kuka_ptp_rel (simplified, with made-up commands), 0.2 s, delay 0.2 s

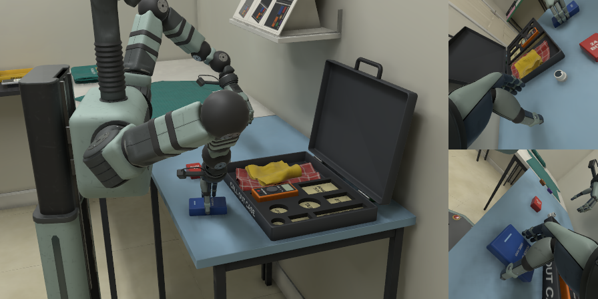R joints 123 29 54 140 20 0 -75, 270 -7 825, -7 0 -100, -3 100 0, 81, tips 12 -8 104, 17 84 106, 3 87 105, -11 87 102. L joints 170 28 -41 114 -32 -42 -80, 382 369 924, 0 -1 -100, -57 82 -1, 66, tips 13 0 105, 17 -79 105, 3 -79 105, -11 -79 102. Torso joints 612. Base. Camera 258 -1296 1484, 5 93 -37, 100 -6 -2

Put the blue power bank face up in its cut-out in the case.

R: GRIP(67.0)
R: SET_thumb({thumb_x 0.2, thumb_y 1.7, thumb_z 0.0})
R: SET_middle({middle_x 0.0, middle_y -3.4, middle_z 0.0})
R: SET_ring({ring_x 0.1, ring_y -3.6, ring_z 0.0})
L: GRIP(65.8)
